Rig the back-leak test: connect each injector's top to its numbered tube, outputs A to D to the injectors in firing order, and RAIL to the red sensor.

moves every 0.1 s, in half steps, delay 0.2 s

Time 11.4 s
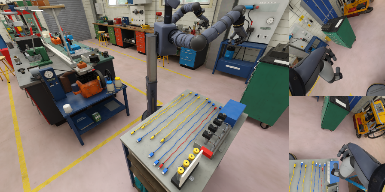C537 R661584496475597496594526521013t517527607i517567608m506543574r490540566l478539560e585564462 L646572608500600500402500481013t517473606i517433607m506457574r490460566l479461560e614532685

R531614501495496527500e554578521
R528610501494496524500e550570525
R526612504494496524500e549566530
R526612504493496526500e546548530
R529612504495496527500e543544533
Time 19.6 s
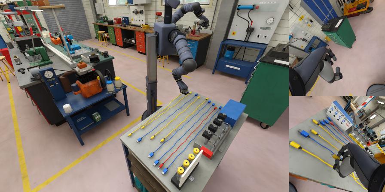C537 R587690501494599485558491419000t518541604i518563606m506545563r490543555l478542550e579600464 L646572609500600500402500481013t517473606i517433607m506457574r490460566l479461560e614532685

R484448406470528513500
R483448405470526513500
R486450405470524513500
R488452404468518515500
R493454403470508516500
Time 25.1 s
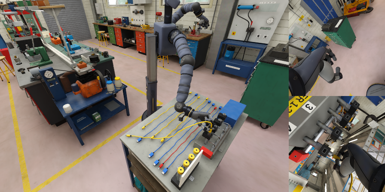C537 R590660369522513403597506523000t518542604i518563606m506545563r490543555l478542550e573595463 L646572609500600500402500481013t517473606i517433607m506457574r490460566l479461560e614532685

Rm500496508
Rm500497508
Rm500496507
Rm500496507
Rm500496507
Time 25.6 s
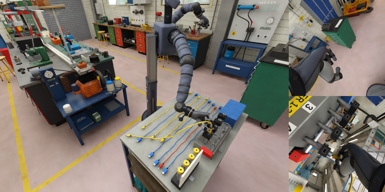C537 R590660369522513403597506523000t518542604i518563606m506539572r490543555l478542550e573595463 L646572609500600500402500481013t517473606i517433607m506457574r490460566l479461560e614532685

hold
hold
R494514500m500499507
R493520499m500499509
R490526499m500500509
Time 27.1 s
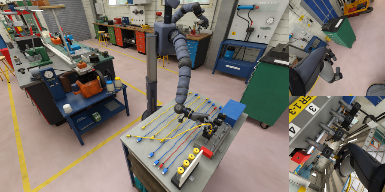C537 R590662369523512403597505524000t516542605i518564608m505532586r490543555l478542550e570601464 L646572610500600499402500481013t517473606i517433607m506457574r490460566l479461560e614532685

R494516500501500501500
R499500501
R501496501500500500500
hold
hold
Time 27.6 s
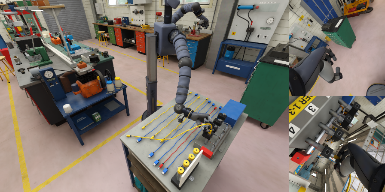C537 R590662369523513404597504524000t517542605i518564608m505532586r490543555l478542550e571598464 L646572608500600500402500481013t517473606i517433607m506457574r490460566l479461560e614532685

hold
R501498501
R499498501t504520484i505476485m501501499
Rt501506496i501492497m500501500
Rt500499500i500501500m500500501
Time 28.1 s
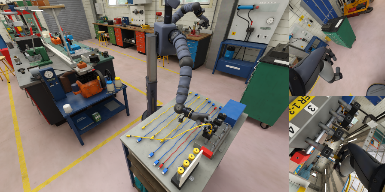C537 R590662369523512403597504524000t518542605i518564608m505533586r490543555l478542550e571598464 L646572608500600500402500482013t517473606i517433607m506457574r490460566l479461560e614532685

Rt500498500i500502500
Rt500497500i500503500
Rt500496500i500504500m500501499
Rt500486500i499507499m501504494r500499502l500499501
Rt500489501i499504500m501506492r500498506l501498505
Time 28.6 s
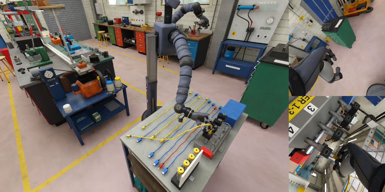C537 R590661369523512403597504524000t518539606i518566608m505533587r490543555l478542550e572598464 L646572609500600500402500481013t517473606i517433607m506457574r490460566l479461560e614532685

Ri499500500m501507494r500498504l501497505
Ri500496500m500506495r500498507l501499506
Rm500504496
Rr500499505l500500503
R500500500l500500502
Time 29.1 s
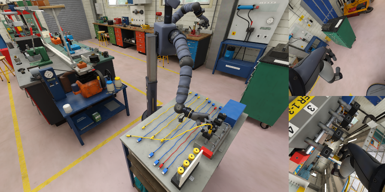C537 R590661369523512403597504524013t518527607i517569608m506542576r490540563l479539557e572598464 L646572609500600500402500481013t517473606i517433607m506457574r490460566l479461560e614532685

Ri500499500
Rm500501500
R499498507
R497494513503500500500
R494488522504502498500
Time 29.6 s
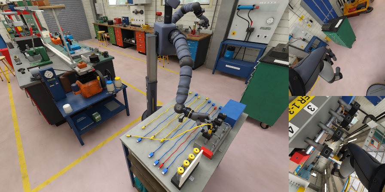C537 R590662369523512403597504524013t518527607i517567608m506543574r490540566l479539559e572598464 L646572609500600500402500481013t517473606i517433607m506457574r490460566l479461560e614532685

R495488533504504498500
R497488548508506497500
R500492561514508496500
R505496573518510495500
R508502585522512493500
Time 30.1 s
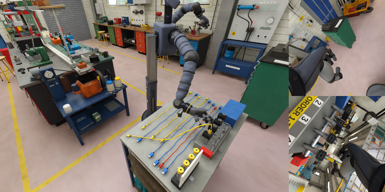C537 R589659380519519404598500519014t518527607i517567608m506544574r490540566l479539559e580585461 L646572608500600500402500481013t517473606i517433607m506457574r490460566l479461560e614532685

R513510597525514493500
R518518604526516491500
R521520606529518491500
R522522608531518490500
R522522608531516490500
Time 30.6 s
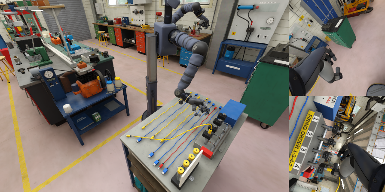C537 R592662403509538408599491506014t518527607i517567608m506544574r490540566l479539559e589574462 L646572609500600500402500481013t517473606i517433607m506457574r490460566l479461560e614532685

R522522608532516491500
R522522608532518491500
R522522608531518490500
R519522608531518490500
R518524607532516491500
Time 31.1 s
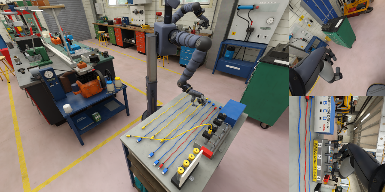C537 R598670436499564423597483484014t518527607i517567608m506544574r490540566l479539559e594567464 L646572609500600500402500481013t517473606i517433607m506457574r490460566l479461560e614532685

R519524605532516491500
R519522605531518490500
R519522605531518490500
R519524605531518490500
R519524605531516490500
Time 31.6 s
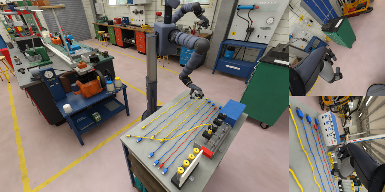C537 R603676463495582443592481465014t518527607i517567608m506544574r490540566l479539559e592570463 L646572609500600500402500481013t517473606i517433607m506457574r490460566l479461560e614532685

R519524605532516491500
R519522605532518491500
R519522605531518490500
R518524607531518490500
R516526605529518491500
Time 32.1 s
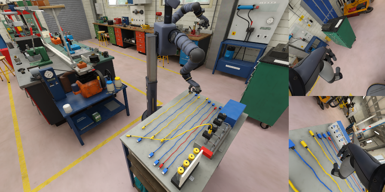C537 R609684496496596472582487444014t518527607i517567608m506544574r490540566l479539559e585589463 L646572609500600500402500481013t517473606i517433607m506457574r490460566l479461560e614532685

R516528600529516491500
R517530590529516491500
R513536576526514491500
R509538559522512493500
R507536538518510495500
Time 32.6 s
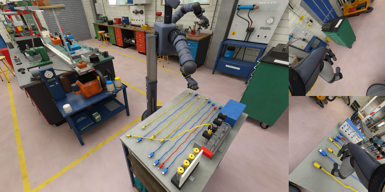C537 R613691521501600497572497430014t518527607i517567608m506544574r490540566l479539559e580608468 L646572609500600500402500481013t517473606i517433607m506457574r490460566l479461560e614532685

R503532521512506495500
R499526510508504497500
R499518501
R500508500503502500500
hold
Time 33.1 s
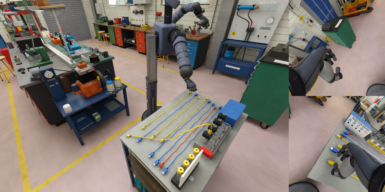C537 R615700529506599509567503425014t518527607i517567608m506544574r490540566l479539559e576618473 L646572609500600500402500481013t517473606i517433607m506457574r490460566l479461560e614532685

hold
R497508500
R497516500
R494526500500502500500
R494534500500504500500
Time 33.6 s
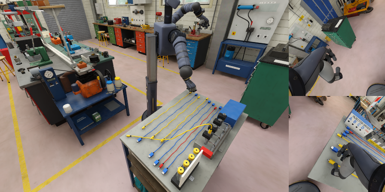C537 R614701529506599510566503425014t518527607i517567608m506544574r490540566l479539559e576618473 L646572609500600500402500481013t517473606i517433607m506457574r490460566l479461560e614532685

R496536502
R497532500
R499524501
R500516500e506508505
hold
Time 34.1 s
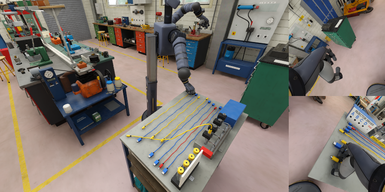C537 R614710529506599509565503424013t517527606i517567607m506544574r490540566l479539559e574623476 L646572609500600500402500481013t517473606i517433607m506457574r490460566l479461560e614532685

hold
Ri500500502
hold
Rt500504501i500497502
R497500500500500503500t500505500
R497490500i500496501
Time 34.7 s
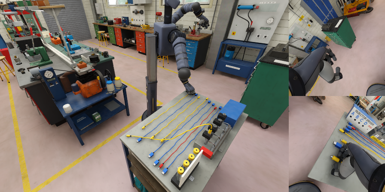C537 R614710529507599509565503424013t517527606i517567607m506544575r490540566l479539559e575623476 L646572609500600500402500481013t517473606i517433607m506457574r490460566l479461560e614532685

R494468495499498504500i500496500
R489446488496498507500t500503498i501494497m500500499r500500499
R481442483496496510500t502517491i504482489m500500497r500500498l500500498
R478450480495494512500t500501499i500497499m501500500r499500500l501500500
R482476484496496510500t501510496i501491497m500500499r500501498l500500499
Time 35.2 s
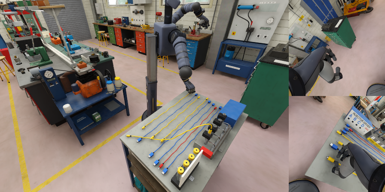C537 R611701526501600507566505425000t518537603i519556604m506543573r490540565l479539559e576617472 L646572609500600500402500481013t517473606i517433607m506457574r490460566l479461560e614532685

R491502489498498506500t499492504i498508505m500500502r500500501l500500501
R495516493497498503500r500500501
R499520499
R499514501
hold
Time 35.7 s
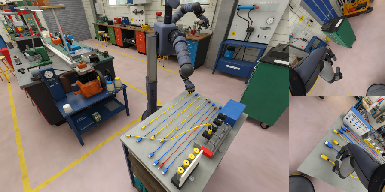C537 R608700524496600505567506426004t517533606i518560607m506543574r490540566l479539559e576614470 L646572609500600500402500481013t517473606i517433607m506457574r490460566l479461560e614532685

hold
hold
R500512503501500501500
R499526504
R499536504
R500538503
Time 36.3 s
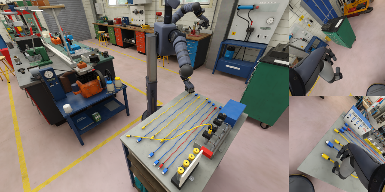C537 R608702524495600505567507427005t517532606i518561607m506543574r490540566l479539559e576616471 L646572609500600500402500481013t517473606i517433607m506457574r490460566l479461560e614532685

R500530500500498500500
R500522500
R499512501e504504504
hold
R499506501i499502502
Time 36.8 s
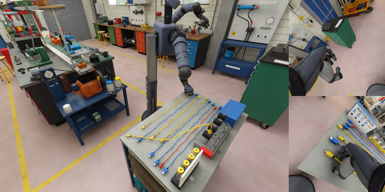C537 R608710524495600505568507427004t517532606i518560606m506543574r490540566l479539559e575619473 L646572609500600500402500481013t517473606i517433607m506457574r490460566l479461560e614532685

Ri499502503
Rt500504501i500499503
Ri500498502
Rt500504500i500497502
Rt500503500i500497502
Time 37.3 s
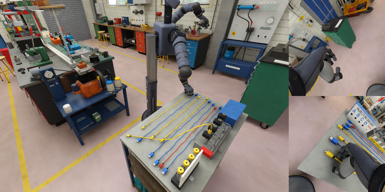C537 R608710524496600505568506427001t517535607i518559606m506543574r490540566l479539559e575619473 L646572609500600500402500481013t517473606i517433607m506457574r490460566l479461560e614532685

Ri500497502
Rt500502500i500497502
Rt500502499i500497501
Rt500504499i500496501
hold
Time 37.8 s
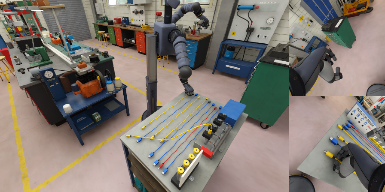C537 R608710524496600505568506427000t517537607i519555607m506543574r490540566l479539559e575619473 L646572609500600500402500481013t517473606i517433607m506457574r490460566l479461560e614532685

Rt500501499i500500501
Rt501504497i501497499m500500499r500500499l500500499
Rt501507496i501495498m500500497r500500497l501500497
Rt501509495i501493497
Rm500500497r500500497l501501497
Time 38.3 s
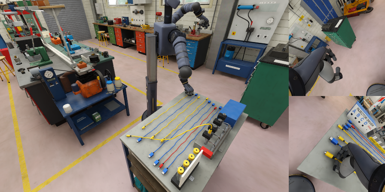C537 R608710524496600505568507427000t518538606i519555606m506543574r490540565l478539559e575619473 L646572609500600500402500481013t517473606i517433607m506457574r490460566l479461560e614532685

Rm500500497r500500497
Rm500500497l500500498
Rm500500497r500500497l500500498
R496504502m500500497l500500498
R494500500m500500497r500501497l500501498
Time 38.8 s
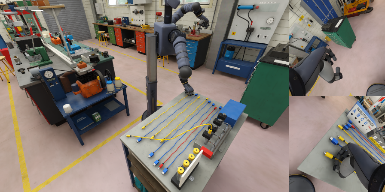C537 R608710524496600505568507427000t517538606i519555606m507544568r490540560l479540554e575619473 L646572609500600500402500481013t517473606i517433607m506457574r490460566l479461560e614532685

R490498494m500500497l500501498
R487496488m500500497l500501498
R485498487m500501498r500501499
R485500487l500501499
R490504491m500501499r499501499
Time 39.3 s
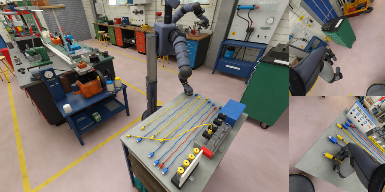C537 R606709523495600505568507427000t517538607i519554607m507544564r490541557l478541552e575618473 L646572609500600500402500481013t517473606i517433607m506457574r490460566l479461560e614532685

R494504495r499501499
Rr500501499
Rr500502499
hold
hold
Rt501507496i501495498m500500501r500500501l500499501
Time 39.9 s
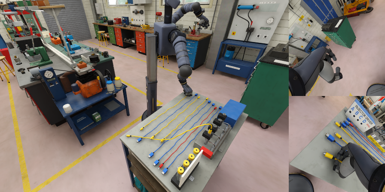C537 R604710521495600505568507427000t517538606i519554606m507545563r490543556l478542551e574616471 L646572609500600500402500481013t517473606i517433607m506457574r490460566l479461560e614532685

Rt501500498i500502500m500499505r500498503l501498502
Rt500492500i499510501m500499509r500499505l500499505
Rt500489501i498513501m500501507r500498505l501499505
R500502500t500489502i498513502m500500506l500499503
Rt500495500i498510502m500500502r500500502l500500502
Ri499508502m500499502r500500502l500500502
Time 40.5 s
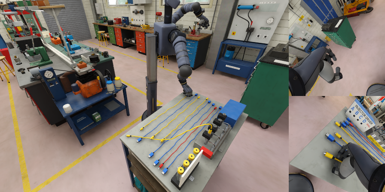C537 R604710521495600505568507427009t517529607i518563606m507545571r490541561l478540556e574616471 L646572609500600500402500481013t517473606i517433607m506457574r490460566l479461560e614532685

Ri499506502r500500502
Ri499505503r500500502
Rr500500502l501500501
R500500497
R500494497i499503503
R504486501501500499500r500499501l500499501
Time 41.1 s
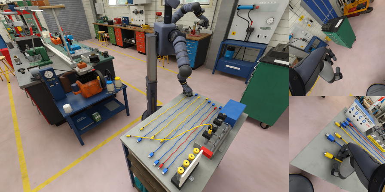C537 R604710521495600505568507427015t518526606i517569607m507544574r490541565l479540559e574616472 L646572609500600500402500481013t517473606i517433607m506457574r490460566l479461560e614532685

R510478509504496496500i500500501
R514482518505490491500i501497499
R519494524506486487500i501496498
R517508523506488490500
R512520516504492493500
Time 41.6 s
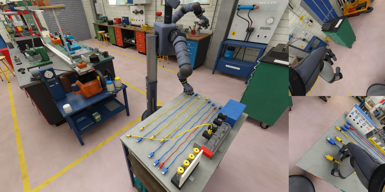C537 R607706524501600508573505432015t518526606i517569608m507544574r490540566l478539560e575615471 L646572609500600500402500481013t517473606i517433607m506457574r490460566l479461560e614532685

R506524508
R501520501501500499500
R500512500
hold
Rt500501500i500499501
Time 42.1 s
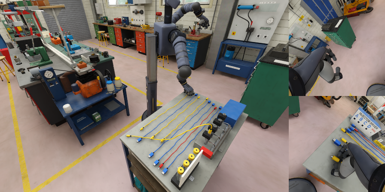C537 R609710527504599510575503434014t518526606i518567606m507544574r490540566l478539560e574618472 L646572609500600500402500481013t517473606i517433607m506457574r490460566l479461560e614532685

Rt500504499i500496500m500500498r500500498l501501498
Rt500507498i501494499m500500497r500500497
R497506500t501515494i502486494m500500497r500500497l501500497
Rt503524488i505478488m500500497r500500497l500500498
Rt504528483i505476484m500500497r500500497l500500498
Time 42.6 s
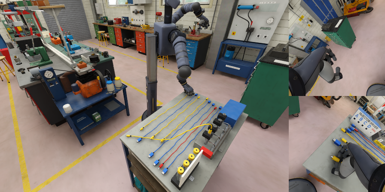C537 R609710527505599510575503434006t518532604i518562605m507544571r490540564l479540558e574618472 L646572609500600500402500481013t517473606i517433607m506457574r490460566l479461560e614532685

Rt504525484m500500497r500500497l500500498
Rt504525484i506474482m500500497r500500497l501501498
Ri506473480m500500497l501501498
Rt504524483m500500497r500501497l500501498
Rl500500498
